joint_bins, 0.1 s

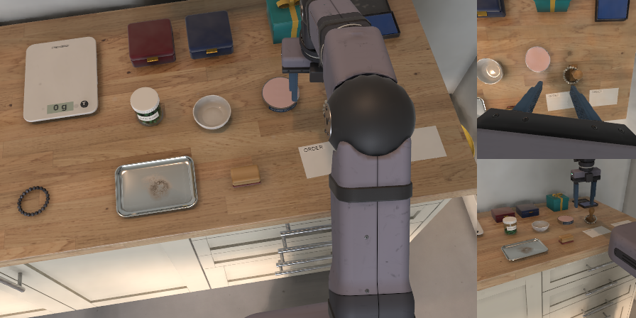R joints 6 42 80 -5 53 8, 576 -73 117, 7 -8 -99, -20 -98 6, 72. Torso joints 920. Camera 40 133 981, 43 -3 -90, -15 -99 -4

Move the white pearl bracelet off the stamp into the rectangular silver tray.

125 128 137 111 115 168 159 128
